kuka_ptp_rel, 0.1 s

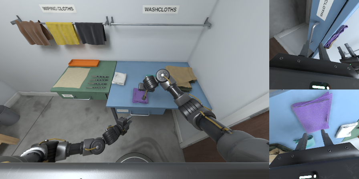R joints 46 7 -39 80 -81 -67 124, 620 -73 898, 46 11 -88, 4 99 14, 47. L joints 19 29 -85 102 31 -31 -40, 427 34 782, 70 -52 -49, 57 -1 82, 31. Torso joints 812. Base. Head 0 50. Camera 127 0 1504, 64 0 -77, 0 -100 0

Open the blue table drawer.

R: PTP_REL {A1 1.16, A2 1.05, A3 -2.18, A4 -0.01, A5 0.16, A6 2.06, A7 1.62}
R: GRIP(48.4)
L: PTP_REL {A1 -0.02, A2 -0.01, A3 -0.01, A4 -0.11, A5 0.00, A6 0.11, A7 0.04}
